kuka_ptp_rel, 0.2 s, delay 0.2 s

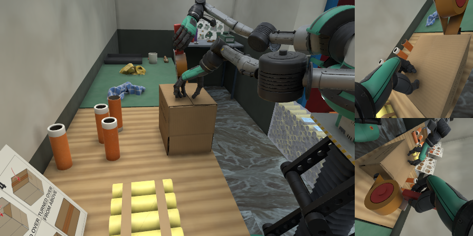R joints 69 55 -21 48 89 -104 -125, 542 -506 379, 58 2 -81, -18 98 -11, 16, tips 15 33 124, 21 64 125, 4 63 125, -13 58 122, -28 59 108. L joints 83 -18 -90 60 48 -71 66, 476 -260 241, 1 0 -100, -95 32 -1, 28, tips 17 -36 122, 20 -74 126, 4 -84 125, -13 -94 122, -28 -95 107. Torso joints 364. Base. Camera 476 616 599, 5 -88 -47, -100 -7 4

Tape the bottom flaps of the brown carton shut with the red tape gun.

R: PTP_REL {A1 -5.43, A2 0.67, A3 3.43, A4 4.01, A5 4.11, A6 1.81, A7 -1.57}
R: GRIP(0.7)
R: SET_ring({ring_x 0.7, ring_y -1.5, ring_z 0.0})
L: PTP_REL {A1 -0.21, A2 0.48, A3 -0.10, A4 0.47, A5 -0.21, A6 0.61, A7 -0.20}
L: GRIP(69.8)
L: SET_thumb({thumb_x -0.7, thumb_y 3.9, thumb_z -0.1})
L: SET_index({index_x 0.1, index_y -2.9, index_z 0.2})
L: SET_middle({middle_x 0.0, middle_y -1.7, middle_z -0.3})
